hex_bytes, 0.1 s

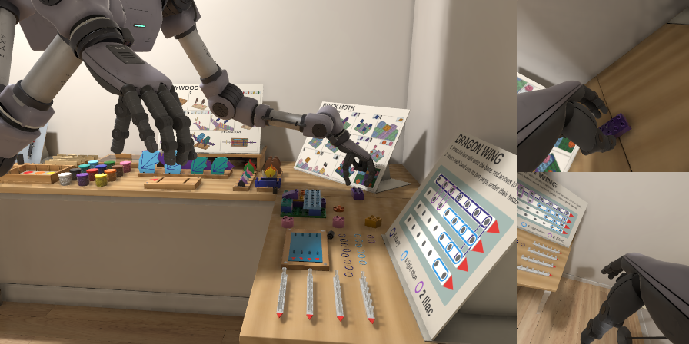R -144 107 550, 0 100 0, 88 0 -48, 96, tips 15 -12 123, 26 105 124, 5 106 125, -16 106 122, -40 102 103. L 313 363 1299, -1 100 1, -100 -1 6, 41, tips 15 -18 125, 23 -75 126, 5 -74 126, -11 -40 66, -27 -38 59. Base. Camera 414, 0 25 97, 100 1 0

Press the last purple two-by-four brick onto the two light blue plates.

8008008008008008000008008008008008008008008008008008008008008008007FA7FD8658088137FF910800800800800800800800800800800800800800800800800800800
